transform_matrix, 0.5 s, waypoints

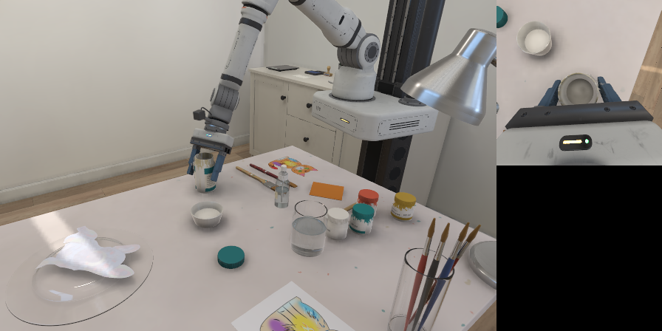R 670 146 55, 43 35 -83, 63 -78 0, 70. Camera 878 957 473, -36 -83 -43, -92 39 1
matrix: 0.644 0.629 0.434 0.670 0.525 -0.777 0.347 0.146 0.556 0.005 -0.831 0.055; gripper: 0.070

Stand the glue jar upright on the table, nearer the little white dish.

matrix: 0.644 0.629 0.434 0.647 0.525 -0.777 0.346 0.128 0.556 0.005 -0.831 0.106; gripper: 0.086
